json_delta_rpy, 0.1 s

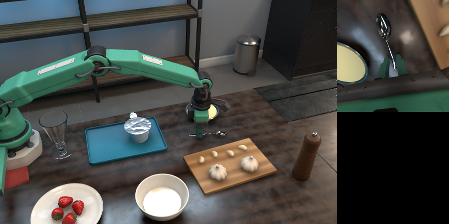R 635 -117 14, -1 0 -100, -34 -94 0, 20. Camera 248 -956 803, 24 76 -60, 95 -31 -1

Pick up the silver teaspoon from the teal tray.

{"arm": {"position": {"x": 1.2, "y": -0.3, "z": -0.1}, "rotation": {"roll": -0.4, "pitch": -2.1, "yaw": 0.0}}}
